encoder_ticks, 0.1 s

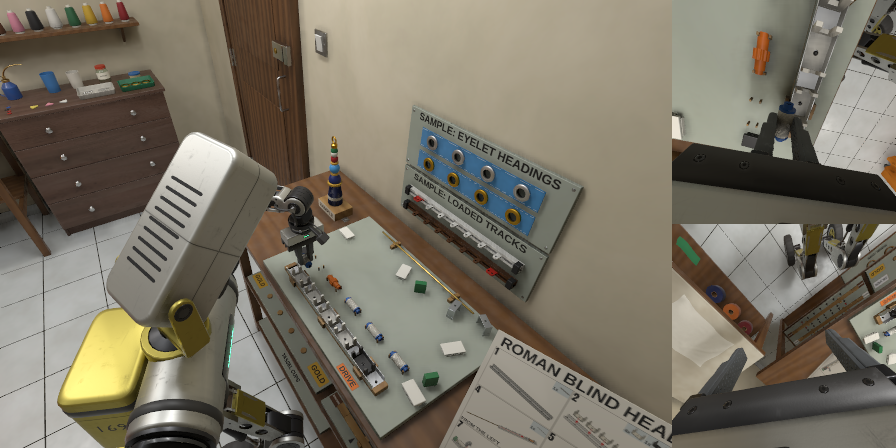R joints 145 73 -102 122 -53 115 -124, 270 -300 315, 0 0 -100, 0 100 0, 110. L joints 109 110 -106 134 -93 96 -39, 244 406 97, 1 1 -100, -90 -43 -1, 21. Torso joints 354. Base. Camera 259 -367 862, 8 77 -64, 99 -11 -1
3695,2883,891,3439,1445,3358,635,110,3288,3295,847,3575,985,3139,1603,21,354,0,0,2048

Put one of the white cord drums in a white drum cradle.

3695,2883,891,3439,1445,3358,635,110,3270,3312,839,3632,975,3123,1644,16,354,0,0,2048
